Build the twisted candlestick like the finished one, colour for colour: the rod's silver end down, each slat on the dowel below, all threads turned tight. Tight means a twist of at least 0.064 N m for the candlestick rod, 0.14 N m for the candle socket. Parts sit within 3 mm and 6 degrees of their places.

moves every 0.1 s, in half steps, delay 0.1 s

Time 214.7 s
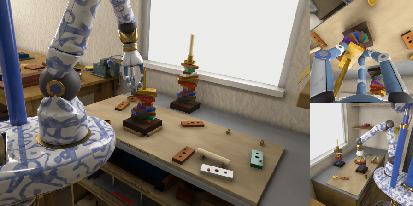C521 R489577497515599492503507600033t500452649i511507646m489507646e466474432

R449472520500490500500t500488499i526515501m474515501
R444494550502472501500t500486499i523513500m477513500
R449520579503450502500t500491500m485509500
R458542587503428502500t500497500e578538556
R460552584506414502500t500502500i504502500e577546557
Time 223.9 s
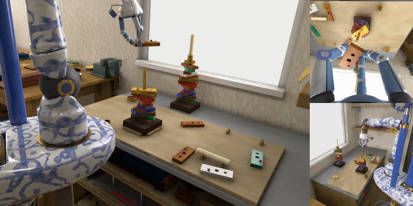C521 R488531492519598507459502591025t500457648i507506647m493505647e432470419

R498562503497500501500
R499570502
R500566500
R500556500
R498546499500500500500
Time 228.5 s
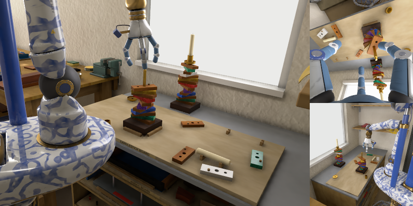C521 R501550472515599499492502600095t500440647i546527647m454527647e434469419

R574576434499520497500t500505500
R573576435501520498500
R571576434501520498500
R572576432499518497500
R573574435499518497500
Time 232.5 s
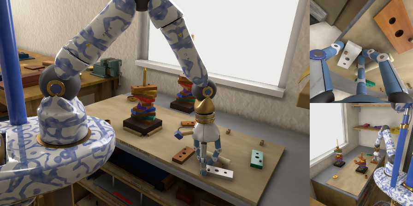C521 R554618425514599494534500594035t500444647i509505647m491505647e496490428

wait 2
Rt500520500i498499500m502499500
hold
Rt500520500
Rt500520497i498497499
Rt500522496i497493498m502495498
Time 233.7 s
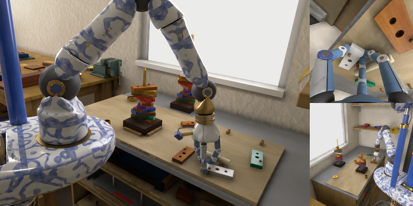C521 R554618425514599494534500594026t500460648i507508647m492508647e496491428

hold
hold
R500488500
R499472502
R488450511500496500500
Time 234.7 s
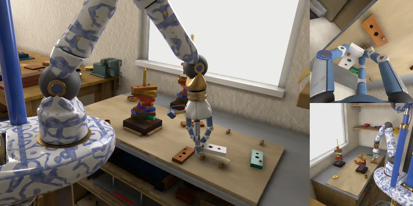C521 R546599433516599496523500597025t500459648i507507647m492506647e479479428

R435420563500464500500
R434420562500462500500
R434422562500460500500
R433420564499460502500
R434420565499460502500
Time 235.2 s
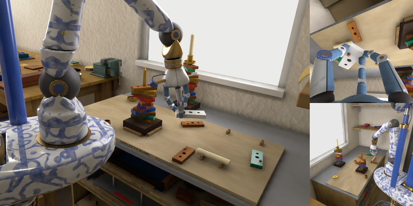C521 R528578449518598501490501599025t500459648i507507647m492506647e454470426

R435420563500458500500
R436420561502458501500
R435418563502458501500
R434420565502460501500
R434420565500462500500
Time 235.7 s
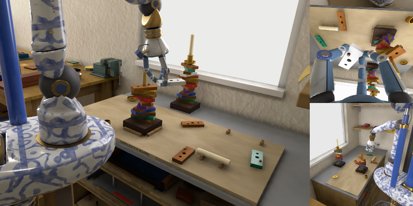C521 R509555467517598508451502587025t500459648i507507647m492506647e432470419

R434420565500464500500
R435420563502466501500
R442428556502474501500
R450438548502478501500
R466456535502486501500
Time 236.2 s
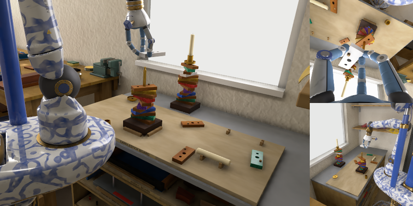C521 R493536482515598512430502571025t500459648i507507647m492506647e427470416

R479474522502492501500
R491488511500496500500
R498496503
hold
R502500501502500501500
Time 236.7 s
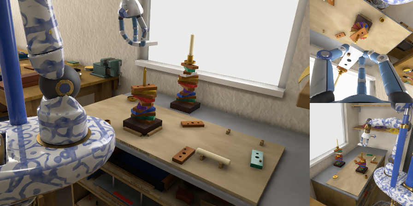C521 R488530487514598513424502565025t500459648i507507647m492506647e427470416

R500498500
hold
R500500500
R502510501
R502524501
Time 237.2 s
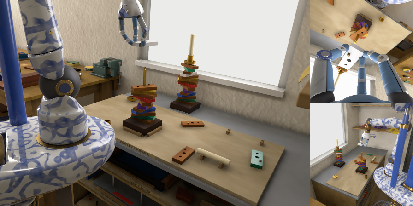C521 R488531487514598514424502565025t500459648i507507647m492506647e427470416

R501546498498500499500
R503564499
R502572501498500499500
R502566501
R500556500
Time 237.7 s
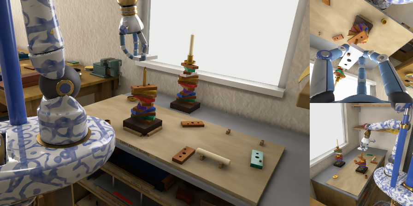C521 R488545487514598512424503565025t500459648i507507647m492506647e428470417

R498546499
R500532500
R501518498
R501506498
hold
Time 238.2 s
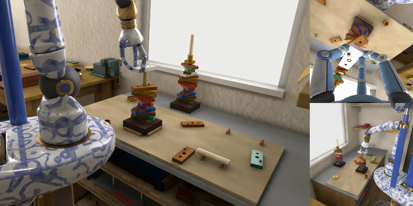C521 R488554487514598512424503565025t500459648i507507647m492506647e431470418

R500500500
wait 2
R500506500
R499516502497500501500
R500532500496498502500
R502544501496498502500
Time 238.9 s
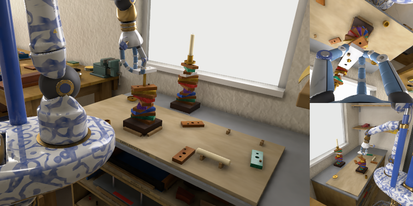C521 R488557487514598511424503565025t500459648i507507647m492506647e431470419

R502548501498500503500
R500544500
R500532500
R501520498
R500512500501500498500
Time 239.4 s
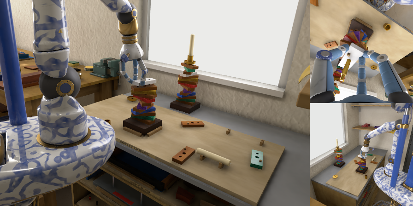C521 R488568487512599510424503565025t500459648i507507647m492506647e437469423

R500510500
R497510501502502497500
R499510502502504497500
R500504500
hold
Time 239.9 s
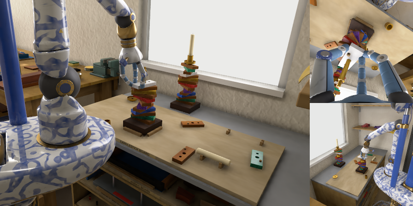C521 R488571487514598511425503566025t500459648i507507647m492506647e437469423

hold
Rt500518496i500498500m501498500
Rt500506499i500499500m500499500
Rt500499500i500499500m500499500
Rt500498500i501498499m499499499
Rt500498500i502499499m498499499
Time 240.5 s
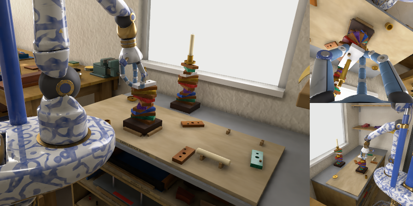C521 R488571487514598511425503566028t500457648i507509647m492508647e437469423

R500498500t500498500i503500500m497500500
R496490495t500496499i508503500m493503500
R489480488t500491499i518508500m483508500
R471468472t500488499i525512500m476513500
R458460454t500486499i527513500m474514500e423512453
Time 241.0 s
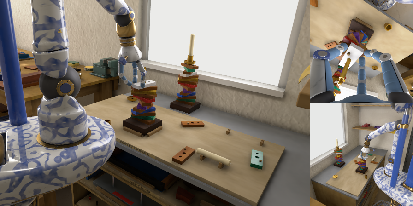C521 R487569486514598511425504566041t500452648i515511646m485510647e435469421

R467462433t500485499i523512500m477512500
R491474418499498502500t500490499i516508499m484508499
R532486411501496503500t500496500i509505500
R566494412t500502500i504502500
R586498415497498501500t500504500
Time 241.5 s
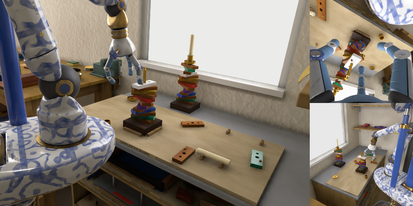C521 R486561466513598513424502565099t500434647i546527647m454526647e419473409

R591498418497498501500t500505500
R594498418497498501500t500504500
R594500418t500504500
R593506419498498499500t500504500
R594514421498496499500t500505500
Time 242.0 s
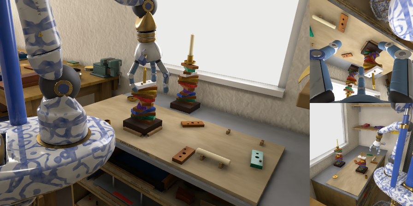C521 R507560447511599513423501563096t500440647i546527647m453527646e428471413

R589538429t500505500
R577564440498498499500
R553588465498496499500
R532606487
R511618505498498499500
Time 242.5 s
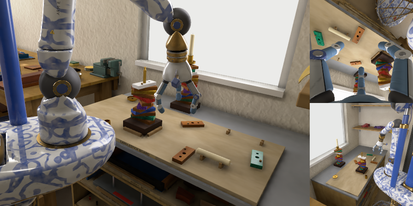C521 R529576431510599513420500560092t500446647i546527647m453527646e456471424

R497616515498498499500
R491606518498498499500
R491592518e564524508
R494564513e548518495
R496540507e530512491
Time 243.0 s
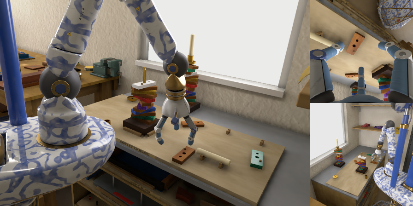C521 R528602435509599513419500559092t500446647i546527647m453527646e471476429

R498518503e514506493
hold
hold
Rt500498500i491495500m510495500
Ri490494501m510495502
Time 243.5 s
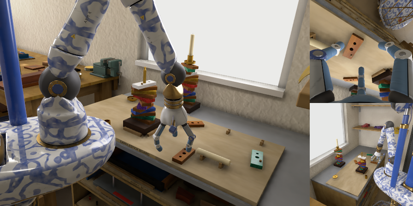C521 R527607436510599513419500559092t500446647i546527647m453527646e476477428

Ri494496503m506497503
Ri494496503m506496503
Ri494496503m506496503
Ri492495502m508495502
Ri491495501m509495501
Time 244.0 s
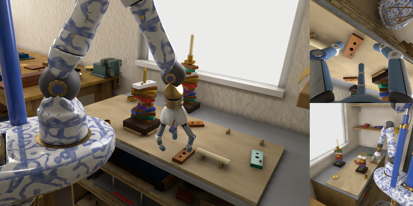C521 R527607436510599513419500559076t500444647i535520650m465520650e476477428

Ri489494499m511494499
Ri488494499m511494499
Ri489494498m511494498
Ri489494498m510494498
Ri489494497m510494498
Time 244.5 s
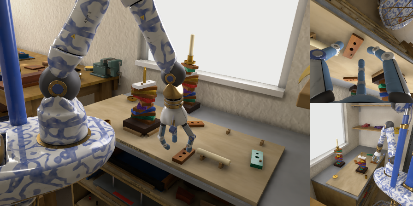C521 R527607436510599513419500559051t500444647i518511649m481511649e476477428

R498502499i490494497m510494498
R498510499m508495498
R497520498
R498534496e530514486
R498544496499498502500e542520479
